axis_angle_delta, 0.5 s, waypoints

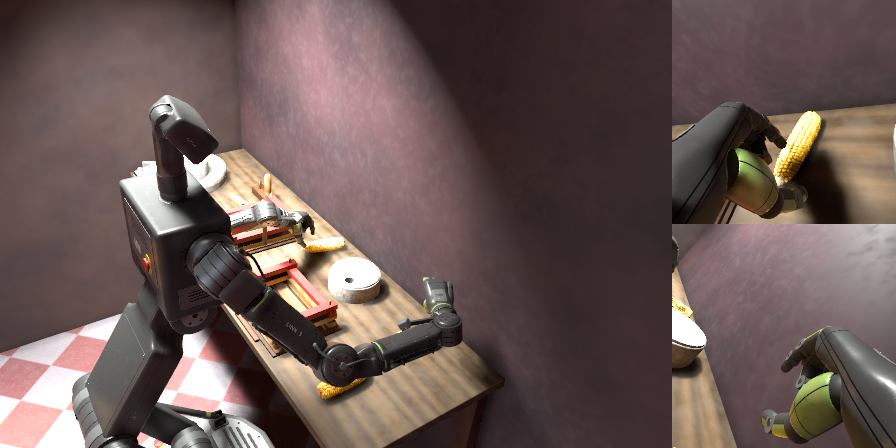R 606 -271 180, 42 54 -73, 34 65 68, 30, tips 15 16 124, 15 78 126, 6 43 74, -10 41 66, -22 39 60. L 525 237 104, 35 -13 -93, -84 -49 -25, 30, tips 15 -16 125, 15 -78 125, 6 -44 74, -10 -40 66, -21 -39 59. Base. Camera -307 -1127 1175, 48 69 -53, 84 -54 5

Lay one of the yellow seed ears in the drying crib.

right position: 0.0 0.0 0.0; gripper: 3.0; thumb: 0.0 0.0 0.0; index: 0.0 0.0 0.0; middle: 0.0 0.0 0.0; ring: 0.0 0.0 0.0; little: 0.0 0.0 0.0
left position: 6.3 2.2 -1.2; rotation: 0.20 -0.04 0.98 34.0; gripper: 3.0; thumb: 0.0 0.0 0.0; index: 0.0 0.0 0.0; middle: 0.0 0.0 0.0; ring: 0.0 0.0 0.0; little: 0.1 0.1 -0.1
base: 0.0 0.0 0.0
